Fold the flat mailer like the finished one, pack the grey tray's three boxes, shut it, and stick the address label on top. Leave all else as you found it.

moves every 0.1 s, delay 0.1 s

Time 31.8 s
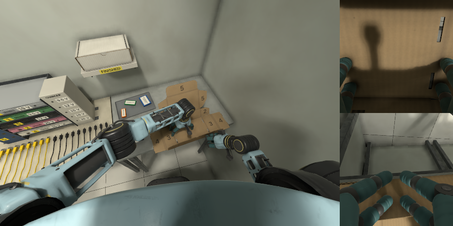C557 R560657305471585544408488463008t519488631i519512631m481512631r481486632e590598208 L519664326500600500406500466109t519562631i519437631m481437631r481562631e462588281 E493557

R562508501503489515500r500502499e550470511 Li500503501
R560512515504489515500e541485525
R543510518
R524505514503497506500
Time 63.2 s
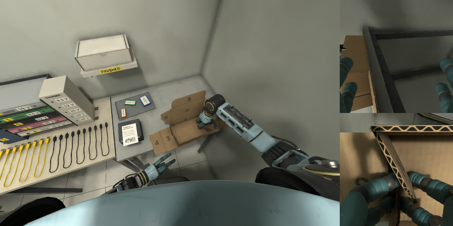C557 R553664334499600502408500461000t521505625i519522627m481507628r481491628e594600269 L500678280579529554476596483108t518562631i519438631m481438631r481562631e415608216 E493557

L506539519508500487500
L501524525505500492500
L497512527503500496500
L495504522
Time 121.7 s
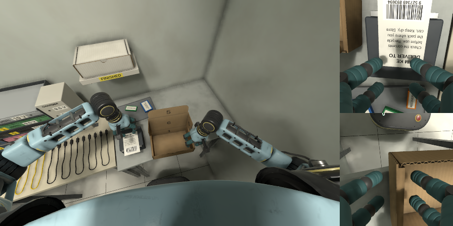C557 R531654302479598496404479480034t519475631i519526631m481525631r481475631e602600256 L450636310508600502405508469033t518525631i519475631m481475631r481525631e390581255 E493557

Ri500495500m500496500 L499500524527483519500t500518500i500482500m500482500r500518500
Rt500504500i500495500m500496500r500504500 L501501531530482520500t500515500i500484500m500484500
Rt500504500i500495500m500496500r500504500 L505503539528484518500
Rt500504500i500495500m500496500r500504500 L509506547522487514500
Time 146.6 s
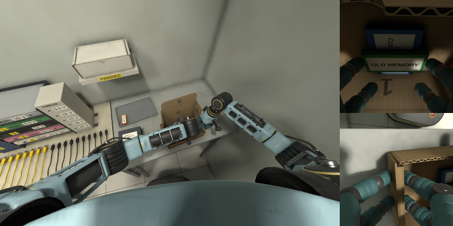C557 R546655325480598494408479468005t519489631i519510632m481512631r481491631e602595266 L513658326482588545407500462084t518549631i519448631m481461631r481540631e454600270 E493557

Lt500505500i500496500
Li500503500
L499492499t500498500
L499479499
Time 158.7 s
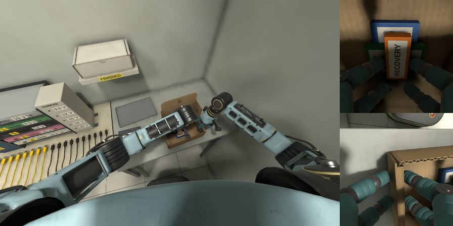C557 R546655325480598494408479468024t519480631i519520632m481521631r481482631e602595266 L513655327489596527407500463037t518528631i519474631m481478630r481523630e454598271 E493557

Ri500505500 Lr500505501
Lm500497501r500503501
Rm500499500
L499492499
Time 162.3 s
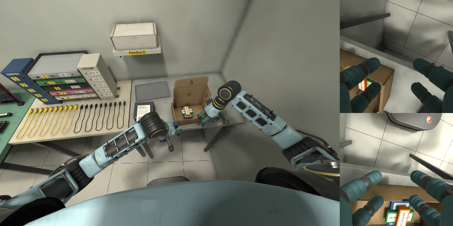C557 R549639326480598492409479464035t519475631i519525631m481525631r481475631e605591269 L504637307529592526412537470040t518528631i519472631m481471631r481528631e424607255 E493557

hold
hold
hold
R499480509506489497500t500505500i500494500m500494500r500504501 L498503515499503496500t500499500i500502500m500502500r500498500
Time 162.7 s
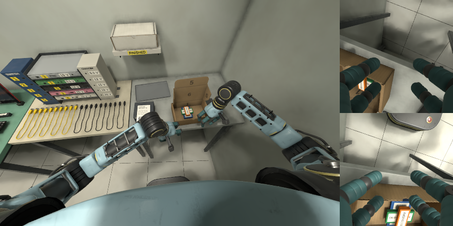C557 R549640325480598492409479464035t519475631i519525631m481525631r481475631e605591269 L504637307529592526412537470040t518528631i519472631m481471631r481528631e424607255 E493557

R498461520511478494500 L496507533498507492500t500494499i500509498m500510498r500490498
R497444530516468492500t500505500i500494500m500494500r500505500 L494510548497509489500t500497500i500505499m500506499r500494499
R496438534518464490500t500502500i500498500m500499500r500503500 L493511555497510487500t500489497i500516495m500517495r500483495
R496435535519462490500t500506498i500490497m500490497r500510497 L493510557498510486500t500501501i500498501m500498501r500502501
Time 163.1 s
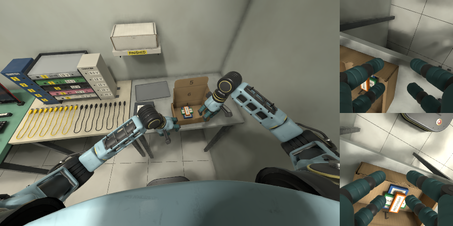C557 R548627333488599501421491439023t519480631i519520631m481519631r481479631e604587276 L503640318539590520413543476028t518523630i519479629m481479630r481520630e424605259 E493557

R497434534519462490500t500502500i500499500m500499500r500503500 L494510557498510486500
R498434534519462490500t500505498i500491497m500491497r500508497 L494511555498510486500
R497435534519462490500t500499501i500503501m500503501r500498501e495470528 L495513551498510487500r500505501
R497439538518463490500r500498501e496467527 L496518539499507490500
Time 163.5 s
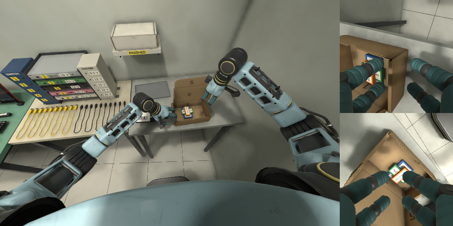C557 R548605346495598519456515411015t519483630i519515630m481514630r481485630e603579285 L502644337554583511418556484033t518525631i519476631m481476631r481524631e427601266 E493557

R496446542516465491500e493468526 L497523524
R495460548512470492500 L498523511
R493474554508475493500i500501500 L499522503501501499500
R492486558505480494500 L499519500
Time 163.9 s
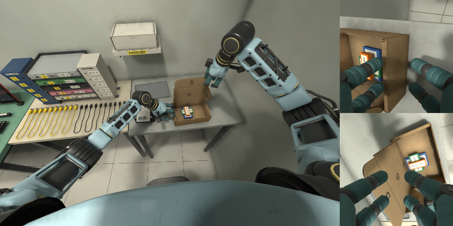C557 R547593358495596529485528405020t519482631i519518631m481518631r481482631e599570293 L501650341558581510420559486034t518525631i519475631m481475631r481525631e431600269 E493557

R491494561503483495500 L499516500
R491497561502484495500 L499511499
R491501561502485495500
R492505560502486495500 Lm500503500
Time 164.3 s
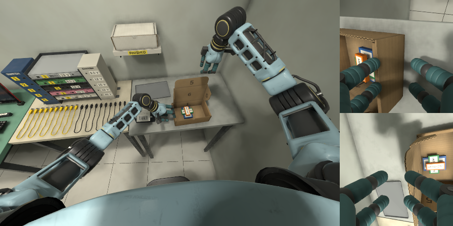C557 R544591380495595530506530405020t519482631i519518631m481518631r481482631e588565302 L501653342559580511421560487038t518525631i519471631m481471631r481525631e432600270 E493557

R493512555502487496500 Li500505500m500505500
R495523541502491497500 Li500506500m500506500
R497532526 Li500507500m500507500
R499529513 Li500508501m500508500
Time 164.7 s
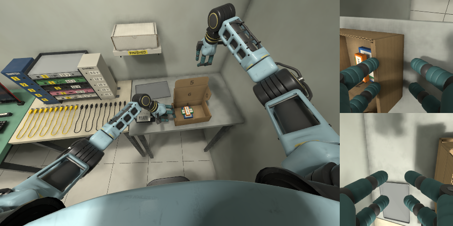C557 R542596392495595530516530406020t519482631i519518631m481518631r481482631e576561307 L501653342560579511422561488039t518525631i519471631m481471631r481525631e432600270 E493557

Li500509500
Li500509500m500509499
Li500510500m500509499
Lm500510499
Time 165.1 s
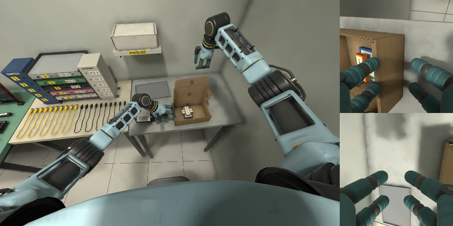C557 R542601393495595531516531406020t519482631i519518631m481518631r481482631e575562307 L501653342560579510422561488037t518525631i519472631m481472632r481525631e432600270 E493557

Li500511499
Li500511499m500510498
Li500511499m500510498
R501501501 Li500512499m500511498
R501502501 Li500512498
Lm500511498
R501501501 Li500512498
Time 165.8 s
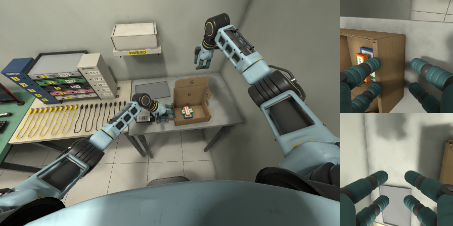C557 R542601393495595531516531406020t519482631i519518631m481518631r481482631e575562307 L501652342560579510422561488036t518525631i519473632m481473631r481525631e432600270 E493557

L500509499i500513498m500511498
Lm500511498
hold
Li500513498m500512498
Ri500512500m500511500
Ri500517502m500517502 Li500514498
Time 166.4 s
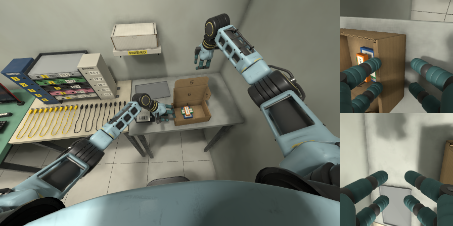C557 R542601393495595531516531406021t519482631i519520631m481519631r481482631e575562308 L501652342560579510422561488036t518525631i519474631m481474631r481525631e432600270 E493557

Ri500517502m500517502 Li500514497m500512497
Ri500517501m500517501
Ri500517500m500517500 Li500514497m500512497
Ri500515499m500516499 Li500514497m500512497
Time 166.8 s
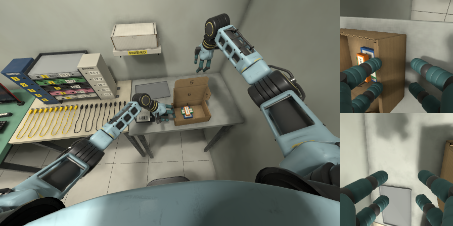C557 R542601393495595531516531406044t519482631i519542633m481542633r481482631e575562308 L501652342560579510422561488035t518525631i519474631m481475631r481525631e432600270 E493557

Ri500512499m500513499
Ri500509500m500510500
Ri500507500m500507500
Ri500506500m500506500 Li500514498
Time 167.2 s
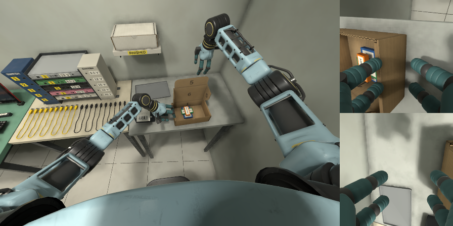C557 R542601393495595531516531406055t519482631i519553632m481553633r481482631e575562308 L502652342560579510422561488035t518525631i519475631m481475631r481525631e432600270 E493557

Ri500506500m500506500
Ri500506499m500506499 Lm500512498
Ri500506499m500506499
Ri500506499m500506499
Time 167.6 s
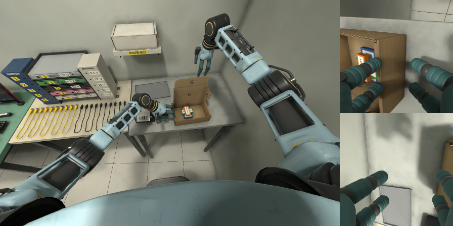C557 R542601393495595531516531406062t519482631i519560632m481560632r481482631e575562308 L502652342560579510422561488035t518525631i519474631m481475631r481525631e432600270 E493557

Rm500506499 Li500515497
R499501490499500500500i500505499m500505499
R498502473498500500500i500505499m500505499
R497504456497500500500
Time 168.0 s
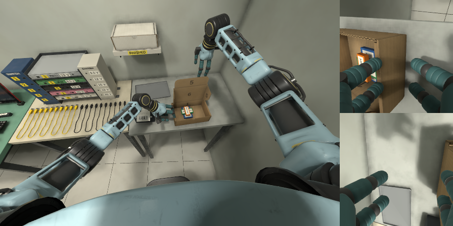C557 R542601391495595530516531406067t519482631i519565631m481566631r481482631e577564307 L502652342560579510422561488035t518525631i519474631m481475631r481525631e432600270 E493557

R496506445496500499500
R493510441496500499500
R489515441495500499500i500501500
R485521443494500500500i500502500m500502499 Li500515497
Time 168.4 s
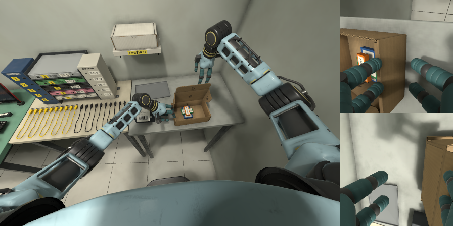C557 R540604375496596528516528405068t519482631i519566631m481567631r481482631e587570301 L501652342560579510422561488035t518525631i519475631m481475631r481525631e432600270 E493557

R483527446494500500500i500504499m500504498
R483533449494500499500i500505498m500505497
R482538453494500499500i500506497m500506497
R481542456494500499500i500506497m500506497 Li500515497
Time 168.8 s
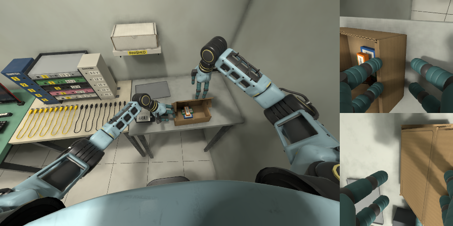C557 R536612359497597523516523404071t519482631i519569630m481569629r481482631e592576296 L501652342560579510422561488034t518525631i519475631m481475631r481525631e432600270 E493557

R481544460494500500500i500504497
R480547464494500500500
R480550468495500500500
R479553473495500499500
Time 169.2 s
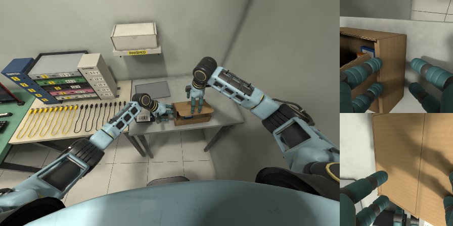C557 R530626347497599517516517403075t519482631i519573628m481572628r481482631e591582292 L501652342560579510422561488034t518525631i519475631m481475631r481525631e432600270 E493557

R478554478495499499500 Lm500512497
R481547484
R487531490
R494516495499500500500
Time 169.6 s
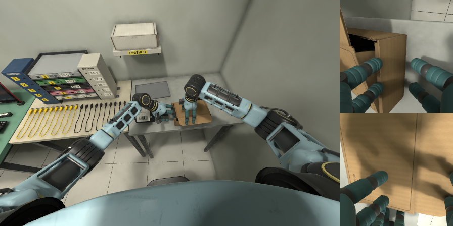C557 R524641341498599512517513402075t519482631i519573627m481573628r481482631e588588290 L502652342560579510422561488034t518525631i519475631m481475631r481525631e432600270 E493557

hold
Rm500499500 Li500515497
Rm500499501
Rm500498501
Ri500499500
Rm500498501 Lm500511497
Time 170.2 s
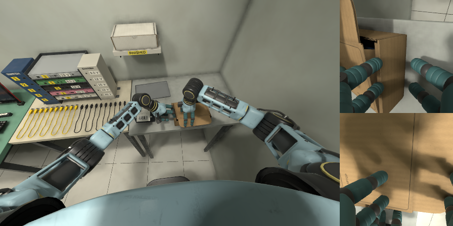C557 R524642341498599512517512402074t519482631i519572627m481573628r481482631e587588290 L501652342560579510422561487034t518525631i519475631m481475631r481525631e432600270 E493557

R499501501
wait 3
R500506498504501501500 Lm500511498
R500512495508502501500
R500516493512502502500
R500515492516502503500
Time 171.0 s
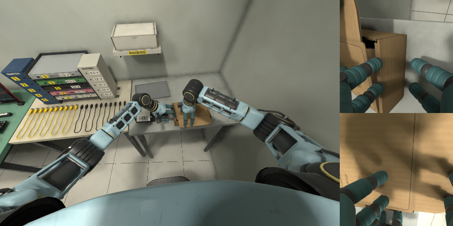C557 R524644340498599516516516403074t519482631i519572627m481572628r481482631e589589288 L502652342560579510422561487034t518525631i519475631m481475631r481525631e432600270 E493557

R501512492519501503500
R501509491521501503500
R501509491523500503500i500499501
R501509491524500503500
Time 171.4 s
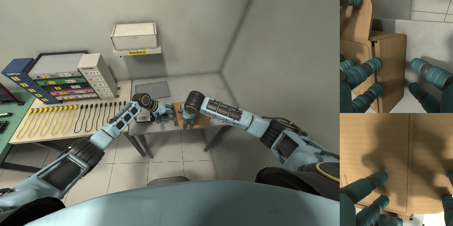C557 R524647338495594534514534407074t519482631i519572627m481570629r481482631e594591283 L502652342560579510422561487034t518525631i519475631m481475631r481525631e432600270 E493557

R501508491524499504500
R501508491523500503500
R500505493518500503500
R499502497513500502500 Lm500510498
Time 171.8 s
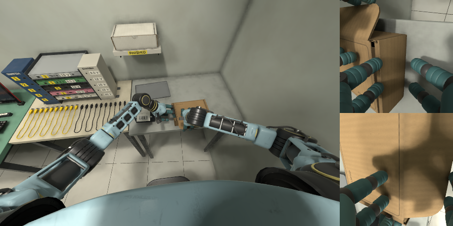C557 R524649336492583555512556418074t519482631i519573628m481573628r481482631e599593276 L501652343560579511422561487034t518525631i519475631m481475631r481525631e432600271 E493557

R500497499513500502500
R500493500517500502500
R500488501521500503500
R499485502522500503500
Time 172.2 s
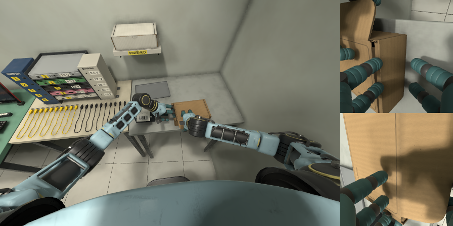C557 R524648335490574567511567427075t519482631i519573627m481573628r481482631e601593273 L501652343560579511422561487034t518525631i519475631m481475631r481525631e432600271 E493557

R499483505519500503500
R499482508515500502500
R498483511
R498483514
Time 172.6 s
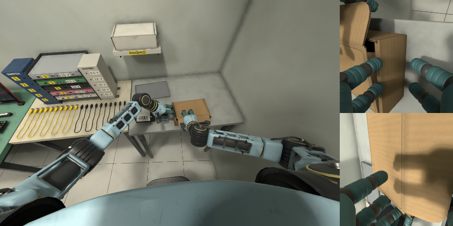C557 R524642336488560579509580440076t519482631i519574627m481575626r481482631e602594271 L501652343560579511422561487034t518525631i519475631m481475631r481525631e432600271 E493557

R497484517500500500500
R497485519495500499500
R497489518488500498500
R498491518483500497500
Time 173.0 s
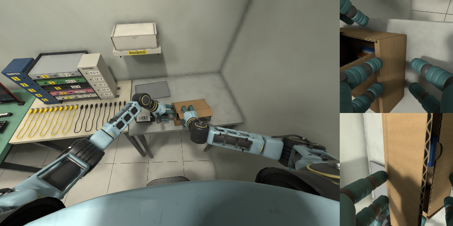C557 R524638340488561579509580440074t519482631i519572628m481572628r481482631e601592273 L502652342560579511422561487034t518525631i519475631m481475631r481525631e432600270 E493557

R497495519479500497500
R497497519477500497500
R496500517478500497500 Lm500509499
R497502515481500498500
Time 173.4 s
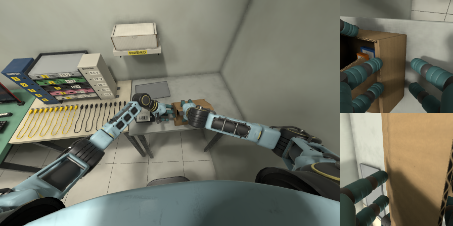C557 R523636345491576565511565425074t519482631i519571628m481571629r481482631e597590281 L501652342560579511422561487034t518525631i519475631m481475631r481525631e432600270 E493557

R497506515483500498500
R498508515484500498500t499502499r500502499
R498508513484500498500t499503499r500503499
R498510511484500498500t499505499m500499500r500505498
